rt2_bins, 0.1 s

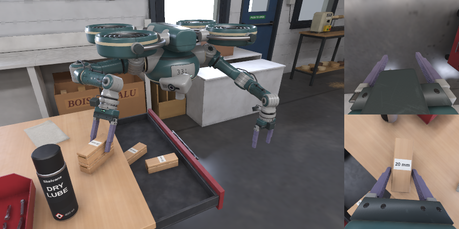R 330 -440 948, 32 -39 -86, -77 -64 0, 59. L 397 295 778, 0 0 -100, 0 -100 0, 80. Camera 1027 -482 1412, -80 38 -46, 43 90 -1

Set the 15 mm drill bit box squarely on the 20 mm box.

0 128 128 128 128 128 128 27 128 128 128 128 128 128 0
